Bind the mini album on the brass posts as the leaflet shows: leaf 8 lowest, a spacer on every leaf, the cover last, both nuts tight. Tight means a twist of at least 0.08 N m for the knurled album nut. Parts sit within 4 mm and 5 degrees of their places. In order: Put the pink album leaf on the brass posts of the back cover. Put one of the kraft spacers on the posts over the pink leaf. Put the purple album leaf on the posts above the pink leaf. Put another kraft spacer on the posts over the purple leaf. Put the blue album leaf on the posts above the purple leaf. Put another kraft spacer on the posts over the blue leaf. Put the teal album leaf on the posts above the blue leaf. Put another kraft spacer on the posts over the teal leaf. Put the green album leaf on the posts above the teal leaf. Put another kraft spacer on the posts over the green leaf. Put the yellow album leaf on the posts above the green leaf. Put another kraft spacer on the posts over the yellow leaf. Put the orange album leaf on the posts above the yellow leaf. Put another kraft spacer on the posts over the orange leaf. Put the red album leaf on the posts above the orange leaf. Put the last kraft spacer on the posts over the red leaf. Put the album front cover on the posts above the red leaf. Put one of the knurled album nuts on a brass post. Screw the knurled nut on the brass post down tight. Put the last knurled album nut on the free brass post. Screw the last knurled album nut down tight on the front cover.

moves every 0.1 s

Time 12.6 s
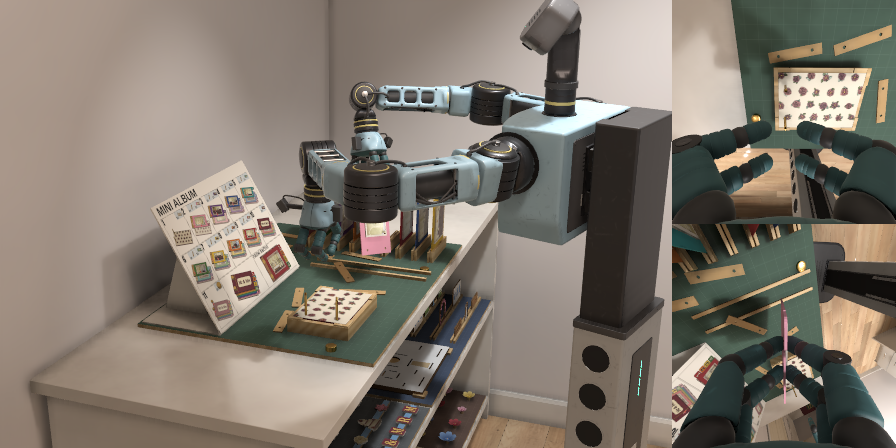C519 R515667783510593463574469440000t519495630i519506630m481506630r481495630e588619799 L485680695500600500536500593021t519519609i519482609m481482609r481518609e510621623

R494504470484515493500
R494504472484515493500
R495505472483515493500
R495504472484515493500
R495505472484516493500
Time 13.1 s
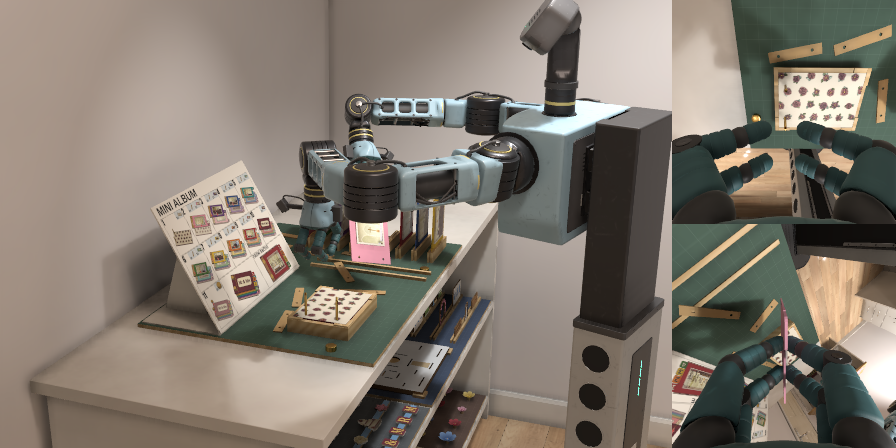C519 R512669770508580441555447436000t519495630i519506630m481506630r481495630e584625796 L485680695500600500536500593021t519519609i519482609m481482609r481518609e510621623

R495505472484516493500
R495506473483516493500
R495506473483515493500
R495507473483515493500
R495508473484515494500
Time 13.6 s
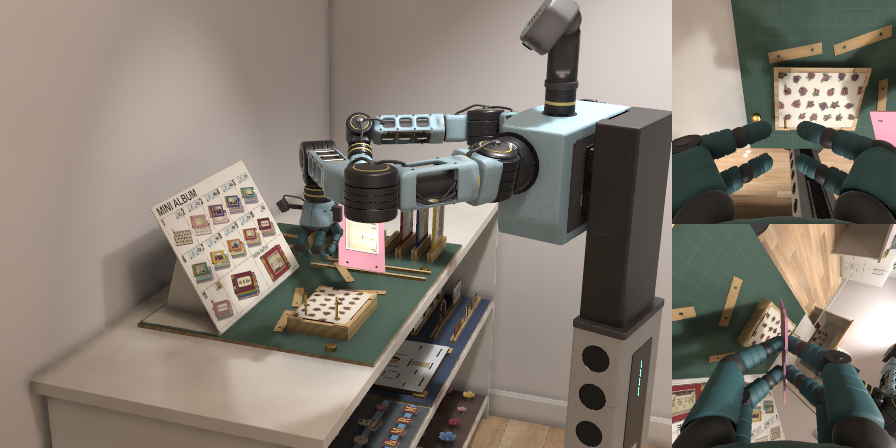C519 R508671757500563422534427441000t519495630i519506630m481506630r481495630e585633796 L485680695500600500536500593021t519519609i519482609m481482609r481518609e510621623

R495509473484516494500
R496510474484516493500
R496511474484516493500t500523485
R496512474483516493500
R495512474483515494500
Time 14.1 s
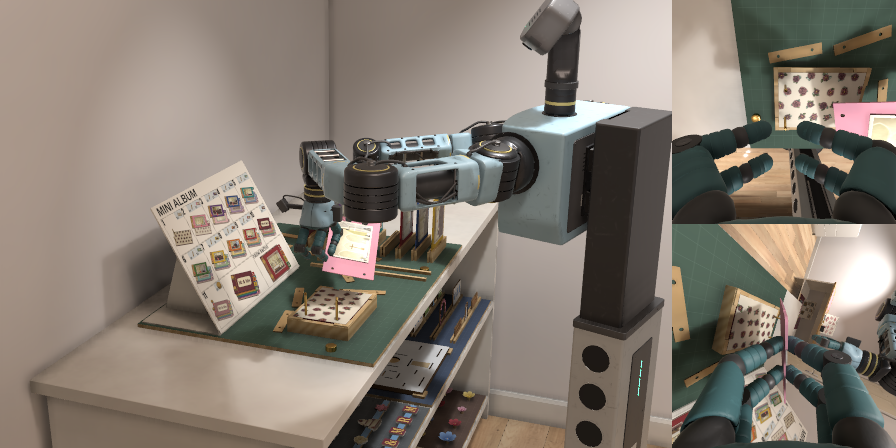C519 R505676746486544411513412455000t519495630i519506630m481506630r481495630e589643797 L485680695500600500536500593021t519519609i519482609m481482609r481518609e510621623

R495512474483515494500
R495513474484516493500
R495515473484516493500
R495519472486514494500
R495523473488512495500
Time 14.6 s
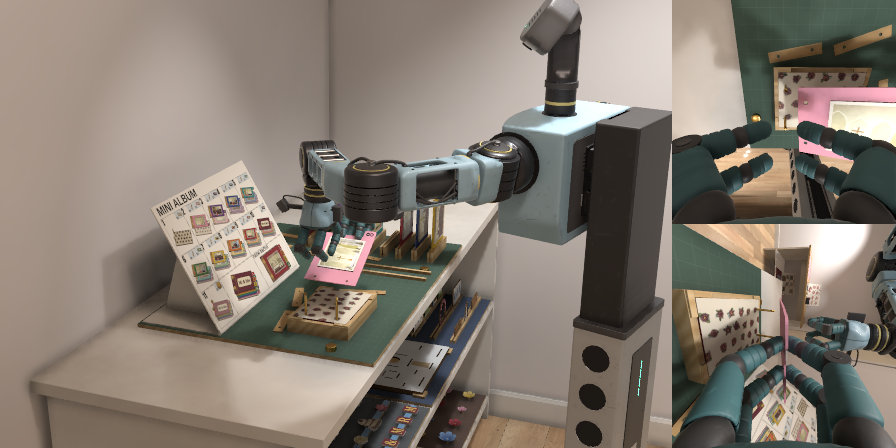C519 R502682734470525408496403475000t519495630i519506630m481506630r481495630e593654795 L485680695500600500536500593021t519519609i519482609m481482609r481518609e510621623

R495522478492508497500
R497517485495505498500
R499509492
R501504497499501500500
hold
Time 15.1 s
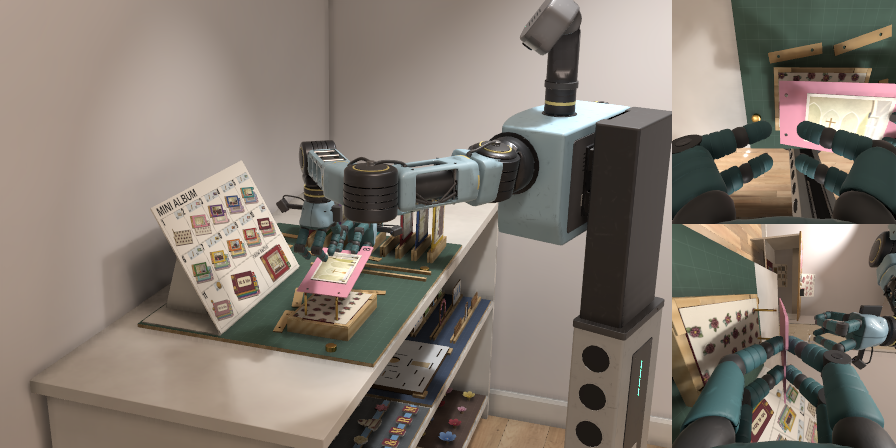C519 R500688729465520408492402481000t519495630i519506630m481506630r481495630e594660791 L485680695500600500536500593021t519519609i519482609m481482609r481518609e509621623

hold
hold
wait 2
R501501500499501501500
R500503500
R500504500499501502500
